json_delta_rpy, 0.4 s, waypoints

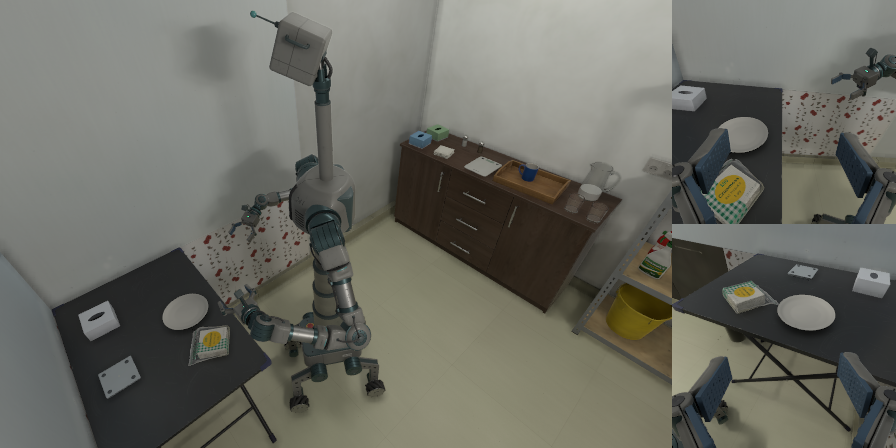R 386 -231 165, 56 74 -36, 81 -58 7, 96. L 376 227 290, 48 -86 -16, -87 -50 6, 96. Base. Camera 146 1109 1310, -13 -75 -64, -98 19 -2

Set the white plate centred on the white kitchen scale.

{"right": {"position": {"x": 17.4, "y": 37.4, "z": -50.0}, "rotation": {"roll": -27.2, "pitch": -18.1, "yaw": 21.3}}, "left": {"position": {"x": 0.0, "y": 0.9, "z": 0.5}}, "base": {"forward": -0.3, "left": 0.0, "turn_left": 0.0}}
